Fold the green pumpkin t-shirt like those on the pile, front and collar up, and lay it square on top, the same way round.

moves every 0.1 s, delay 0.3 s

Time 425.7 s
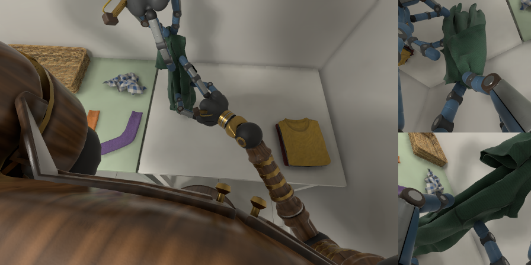C566 R486642357431516570571500570054t500463679i646500658m500536679r354500658e588670226 L476591370521596520403523494000t500508680i615500677m496489683r385500677e360532334

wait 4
R499499500t500502500m500497500
R498499501500501500500t500505500m500495500
R499500501
Rt500505500m500495500
Rt500505500m500495500
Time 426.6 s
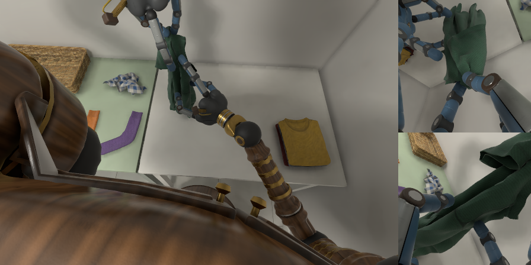C566 R485642358431515570571500570053t500464679i646500658m500536679r354500658e587670227 L476591370521596520403523494000t500508680i615500677m496489683r385500677e360532334

Rt500505500m500495500
Rt500505500m500495500
Rt500505500m500495500
R500499498t500505500m500495500
Rt500505500m500494500
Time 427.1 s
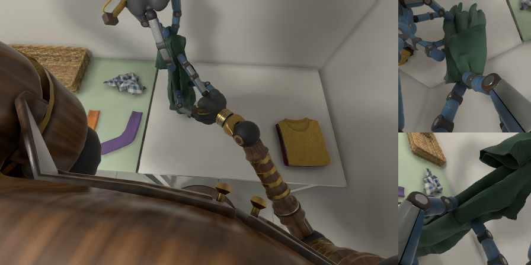C566 R485642358431516571572500570037t500472679i646500658m500528679r354500658e586670227 L476591370521596520403523494000t500508680i615500677m496489683r385500677e360532334

Rt500505500m500494500
Rt500505500m500494500
Rt500505500m500494500
Rt500505500m500494499
Rt500505500m500494499
